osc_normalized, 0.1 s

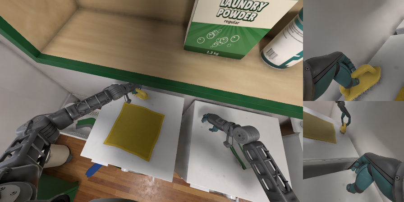R 450 -284 101, 0 0 -100, 71 71 0, 45, tips 15 17 124, 21 77 126, 4 77 125, -12 76 122. L 594 209 80, 20 -9 -98, -90 38 -21, 21, tips 17 -30 124, 21 -66 125, 4 -65 125, -13 -63 121. Base. Head 14 66. Camera 218 14 819, 39 10 -91, 24 -97 0

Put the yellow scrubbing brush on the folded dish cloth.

[0.000, 0.000, 0.000, 0.000, 0.000, 0.000, 0.08, 0.000, 0.000, 0.000, 0.000, 0.000, 0.000, 0.000, 0.000, 0.000, 0.000, 0.000, 0.000, -0.019, -0.001, 0.067, 0.001, 0.000, 0.007, 0.88, 0.000, 0.000, 0.000, 0.000, 0.000, 0.000, 0.000, 0.000, 0.000, 0.000, 0.000, 0.000, 0.000, 0.000, 0.000, 0.000, 0.000]
